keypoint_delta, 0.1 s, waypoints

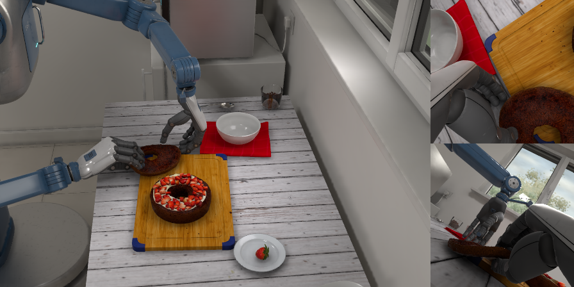R -249 1099 1463, 77 53 35, 48 -85 22, 9, tips 22 51 177, 30 81 178, 6 82 178, -18 76 173, -39 78 155. L -126 1101 1564, -59 80 -9, -79 -60 -12, 59, tips 21 -27 177, 30 -106 178, 6 -107 178, -17 -107 173, -39 -110 155. Camera 1145, 1 57 82, 100 -1 0

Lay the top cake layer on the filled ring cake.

R500500501505493499496508495t500502500i500497499m500498500r500499500l500499500 L500500488496497499504503500t500500500i500499500m500500500r500500500l500500500
